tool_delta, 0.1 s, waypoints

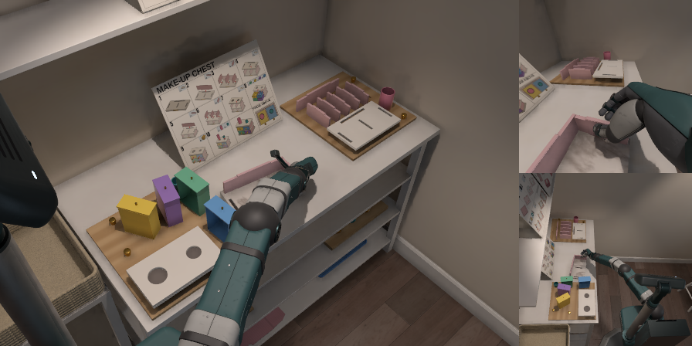R 111 1124 1084, -35 73 58, 87 2 49, 18, tips 16 31 123, 21 63 124, 4 65 125. Base. Camera 1980, 0 73 69, 100 0 0

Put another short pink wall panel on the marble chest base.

R514495484501499500498t500503499i500498499m500498499 B500500500
